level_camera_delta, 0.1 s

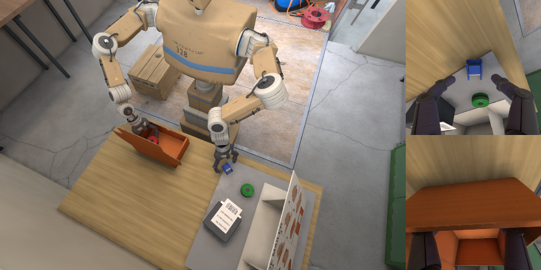R -301 946 442, 31 93 -21, 57 0 82, 56, tips 0 -44 146, 0 28 147. L 73 917 287, 15 96 -25, 84 0 54, 69, tips 0 43 146, 0 -43 147. Base. Camera 1833, -4 90 44, 100 4 0

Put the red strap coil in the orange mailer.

R500490500500500500512t500493500i500511500 L501521499500501500492t500496500i500505500 B500500500
